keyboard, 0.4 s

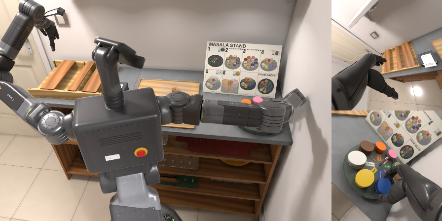R 499 986 1032, -2 100 -6, -10 6 99, 54, tips 15 11 124, 25 80 126, 6 80 125, -10 43 56, -22 42 51. L -538 587 1168, 0 100 1, 18 1 -98, 96, tips 15 12 123, 21 -106 124, 4 -106 125, -13 -107 122, -28 -104 102. Base. Camera 1053, -3 66 75, 100 5 0

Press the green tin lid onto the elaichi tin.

R> a31 r43 w12 q2 z8 thumb 0 2 0 index -1 2 0 ring 0 -1 4 little 1 -3 7
